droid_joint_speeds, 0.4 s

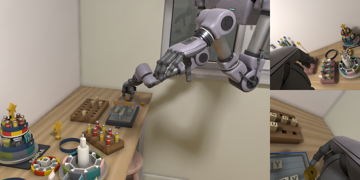R joints -8 0 80 -42 -65 89, 367 -374 72, 2 -4 -100, 29 -96 4, 17, tips 15 24 124, 22 69 126, 5 43 70, -11 40 62, -27 38 56. L joints 3 -4 138 -3 -94 -3, 439 260 394, 17 0 -99, -99 0 -17, 96, tips 15 12 123, 26 -105 124, 5 -106 125, -16 -106 122, -40 -102 103. Torso joints 749. Base. Camera 835 960 620, -34 -88 -33, -94 34 5

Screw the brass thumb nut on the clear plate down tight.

[-0.37, 0.41, 0.39, 1.19, 1.09, -2.11, 0.82, 0.000, 0.000, 0.000, 0.000, 0.000, 0.000, 0.000, 0.000, 0.005, 0.000, 0.001, 0.004, 0.000, -0.002, 0.003, 0.00, 0.00, 0.00, 0.00, 0.00, 0.00, 0.00, 0.000, 0.000, 0.000, 0.000, 0.000, 0.000, 0.000, 0.000, 0.000, 0.000, 0.000, 0.000, 0.000, 0.000, 0.000, 0.000, 0.000, 0.000, 0.000]
